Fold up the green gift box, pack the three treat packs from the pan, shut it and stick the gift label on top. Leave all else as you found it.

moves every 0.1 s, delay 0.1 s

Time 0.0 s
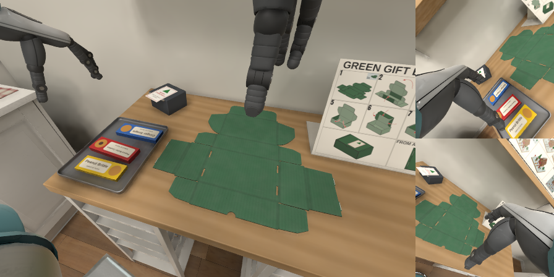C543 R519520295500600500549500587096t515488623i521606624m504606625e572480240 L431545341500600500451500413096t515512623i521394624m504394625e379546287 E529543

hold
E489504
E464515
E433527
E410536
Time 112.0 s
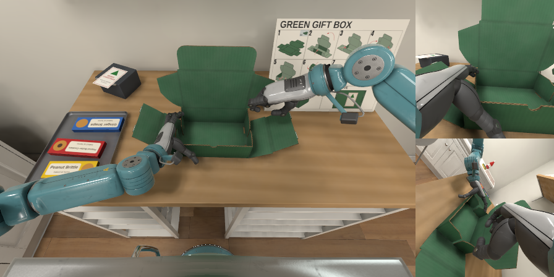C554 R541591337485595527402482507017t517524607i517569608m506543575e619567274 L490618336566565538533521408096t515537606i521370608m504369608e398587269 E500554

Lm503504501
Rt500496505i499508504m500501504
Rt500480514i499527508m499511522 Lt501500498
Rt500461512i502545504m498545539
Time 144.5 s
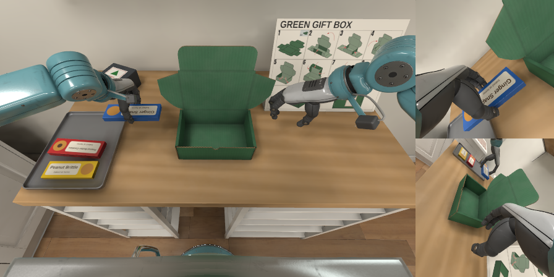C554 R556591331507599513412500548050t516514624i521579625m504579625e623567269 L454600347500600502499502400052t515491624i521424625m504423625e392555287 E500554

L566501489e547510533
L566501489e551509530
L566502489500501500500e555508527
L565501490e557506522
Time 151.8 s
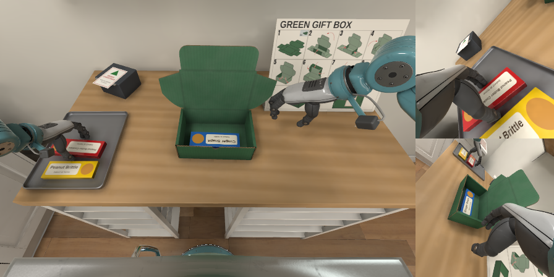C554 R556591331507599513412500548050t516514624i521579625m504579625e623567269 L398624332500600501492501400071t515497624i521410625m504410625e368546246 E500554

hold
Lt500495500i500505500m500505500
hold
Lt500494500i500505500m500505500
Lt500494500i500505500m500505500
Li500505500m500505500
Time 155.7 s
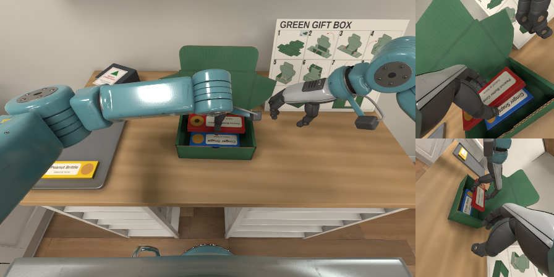C554 R556592331507599513412500548050t516514624i521579625m504579625e623567269 L510602338500600502496502400052t515490624i521423625m504422625e436561305 E500554

hold
L500517501
L500533501
L499540501
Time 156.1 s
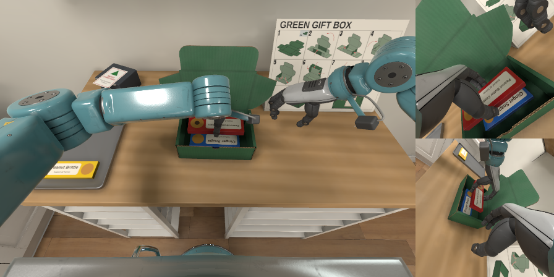C554 R556591331507599513412500548050t516514624i521579625m504579625e623567269 L510609339500600502496502400052t515490624i521423625m504422625e435564304 E500554

L499536501
L499528500e501510496
L500518500
L500508500
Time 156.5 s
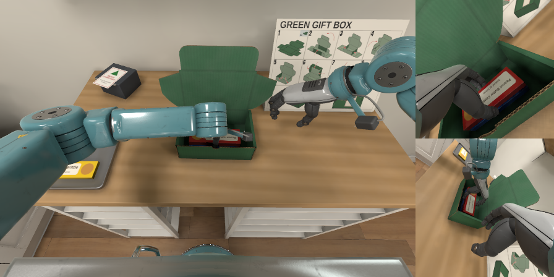C554 R556591331507599513412500548050t516514624i521579625m504579625e623567269 L509621339500600502496502400052t515490624i521423625m504422625e435569302 E500554

L500504499
hold
hold
L500500500500500500500
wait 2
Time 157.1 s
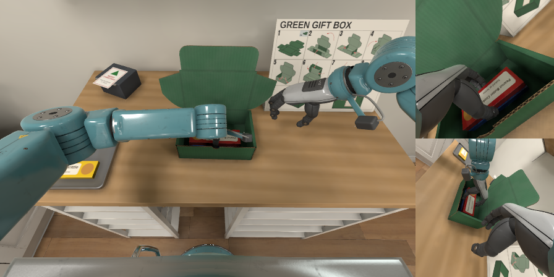C554 R556591331507599513412500548050t516514624i521579625m504579625e623567269 L510621339500600502496502400052t515490624i521423625m504422625e435569302 E500554

hold
L500500500
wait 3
Lt500488499i500508499m500504499
Lt500496500i500502500m500501500
Lt500501500i500499500m500499500
Lt500501500i500499500m500499500
Lt500501500i500498500m500498500
Lt500502500i500498500m500497500
Lt500505500i500492500m500492500
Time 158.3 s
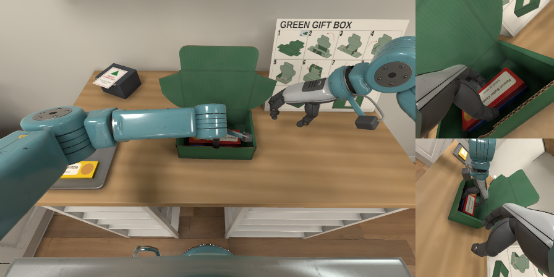C554 R556591331507599513412500548050t516514624i521579625m504579625e623567269 L510621339500600502496502400058t514493624i521420626m504419625e435569302 E500554

Lt500506500i500491500m500492500
Lt501503500
Lt501499500
L500494500
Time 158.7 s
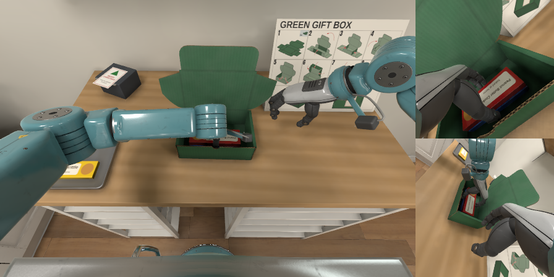C554 R556591331507599513412500548050t516514624i521579625m504579625e623567269 L510621339500600502496502400071t515497624i521411626m504412625e435569301 E500554

L500473499
L497454498t500499500
L486454496
L472466493499499501500e474482502
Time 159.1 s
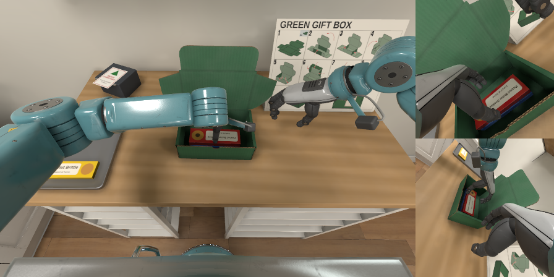C554 R556591331507599513412500548050t516514624i521579625m504579625e623567269 L507606338501600502496502400069t515496624i521411626m504412625e432564304 E500554

L455483489e457489494
L443496486e444496485
L437501485e438498477
L436502485499499500500e438496470
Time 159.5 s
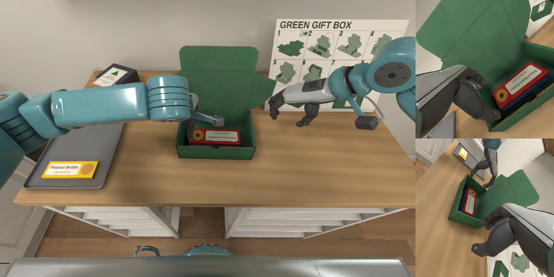C554 R556592331507599513412500548050t516514624i521579625m504579625e623567268 L485601333500600502496502400069t515495624i521411626m504412625e411560298 E500554

L437502484e440493464
L437502484e442490457
L437502485e446487451
L437502485e450483445
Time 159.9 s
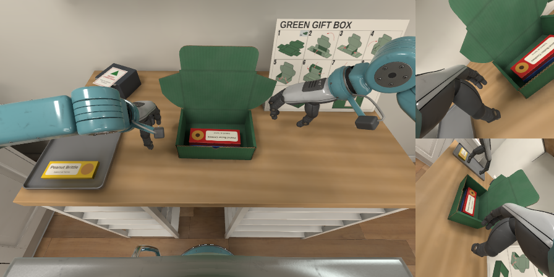C554 R556591331507599513412500548050t516514624i521579625m504579625e623567268 L458602326500600502497502400069t515495624i521411626m504412625e386556280 E500554

L437502485500499500500e457479440
L437502485e463475435
L437501485
L438502484
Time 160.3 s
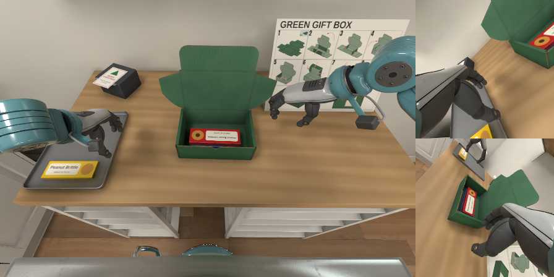C554 R556591331507599513412500548050t516514624i521579625m504579625e623567269 L431603320500600502498502400069t515495624i521411626m504412625e370546253 E500554

L439503485
L443505487
L452511489500499500500
L462519491
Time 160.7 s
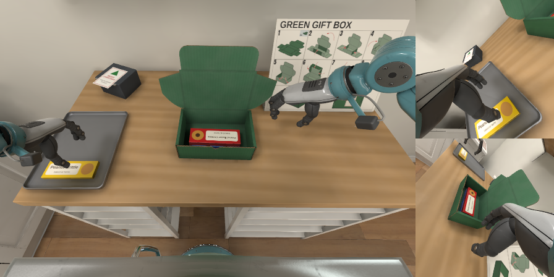C554 R556591331507599513412500548050t516514624i521579625m504579625e623567269 L408605314500600502498502400069t515495624i521411626m504412625e367536232 E500554

L474527495
L485530497
L494520498
hold
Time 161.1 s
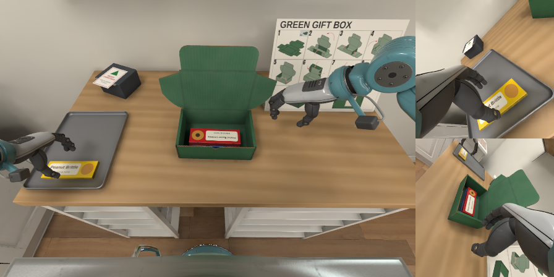C554 R556591331507599513412500548050t516514624i521579625m504579625e623567268 L400616312501600502498502400069t515495624i521411626m504412625e367536230 E500554

L500500500
hold
Lt500499500
L500506500499499501500i500501500
L500516499498498501500m500501500
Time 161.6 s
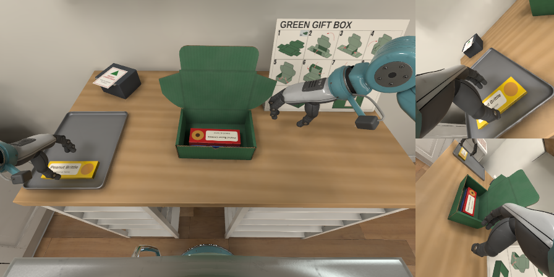C554 R556591331507599513412500548050t516514624i521579625m504579625e623567269 L400616313500600502499502400069t515495624i521411626m504412625e367536231 E500554

L499522499498498500500
L499520500
L500513500
hold
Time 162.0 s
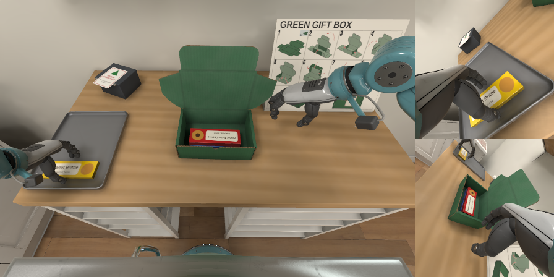C554 R556591331507599513412500548050t516514624i521579625m504579625e623567268 L400624312500600500501500400068t515495624i521412626m504412625e367539234 E500554

hold
hold
Lt500499500m501500500
Lt500494500i500504500m501505500
hold
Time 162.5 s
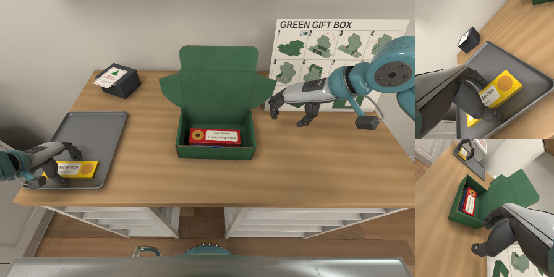C554 R556591331507599513412500548050t516514624i521579625m504579625e623567269 L400624312500600500501500400065t515493624i521413626m504413625e367539234 E500554

Lt500495500i500504500m500505500
Lt500495500i500505500m500505500
Lm500505500
Lt500496500i500505500m500505500
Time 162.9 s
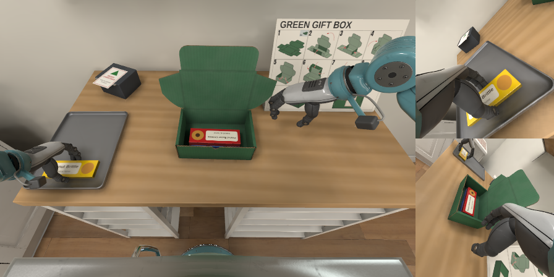C554 R556591331507599513412500548050t516514624i521579625m504579625e623567269 L400624312500600500501500400053t515487624i521419626m504419625e367539234 E500554

Lt500501500i500505500m499500500
Li500505500m500499500
Lt500496500i500502500m500502500
Lt500488499i500505499m500504499
Lt501482498i500508499m500506499
Li499509499
L500491500t501483498i499511499m500507499
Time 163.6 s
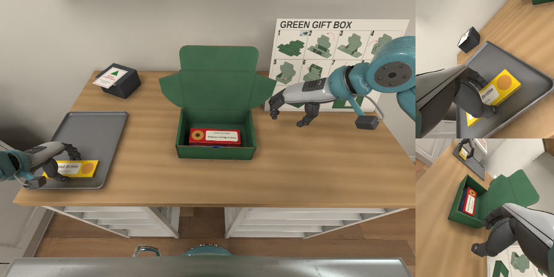C554 R556591331507599513412500548050t516514624i521579625m504579625e623567269 L400624312500600500501500400050t515486624i521421625m504421625e367539234 E500554

L500475500
L501459501
L504447501
L515452504
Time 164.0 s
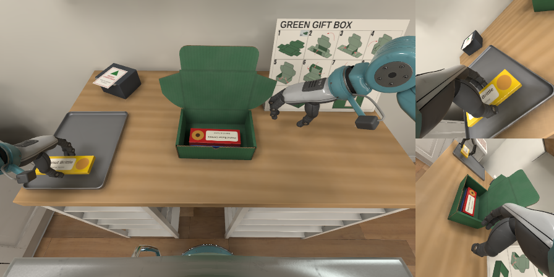C554 R556591331507599513412500548050t516514624i521579625m504579625e623567269 L400612312500600500501500400050t516486624i521421626m504421625e367534229 E500554

L531468508500501500500
L546484512
L556495515500501500500
L562500516e508531560
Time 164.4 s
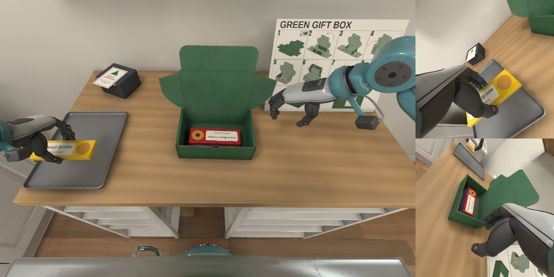C554 R556591331507599513412500548050t516514624i521579625m504579625e623567269 L415600316500600500500500400050t516486624i521421626m504421625e367540240 E500554

L563501516500501500500e516528566
L563501517
L563502516500501500500
L563502516
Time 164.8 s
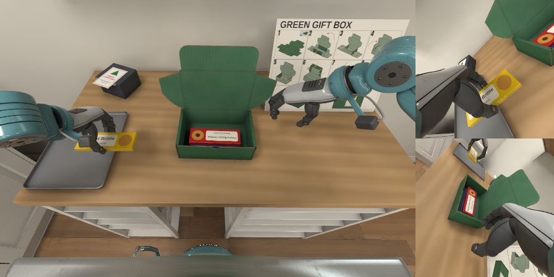C554 R556591331507599513412500548050t516514624i521579625m504579625e623567269 L441601323500600500499500400050t516486624i521421626m504421625e377552269 E500554

L563501516500501500500
L563501515e552515552
L563501515e555510546
L563501515e558508539
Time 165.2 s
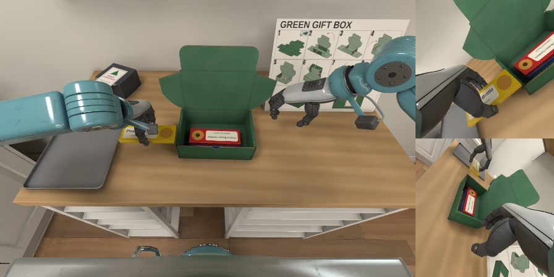C554 R556591331507599513412500548050t516514624i521579625m504579625e623567269 L468601329499600499498499400050t516486624i521421626m504421625e399559291 E500554

L563501515e559507532
L562500516501501499500e559504526
L560501515e558502520
L552501512e550500513
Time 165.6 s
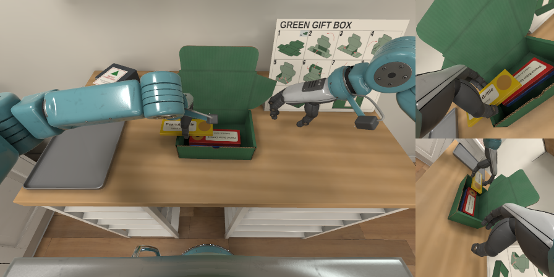C554 R556591331507599513412500548050t516514624i521579625m504579625e623567269 L495602336499600499498499400050t516486624i521421626m504421625e425561303 E500554

L540500510501501500500
L524500506t500483498
L510500503
hold
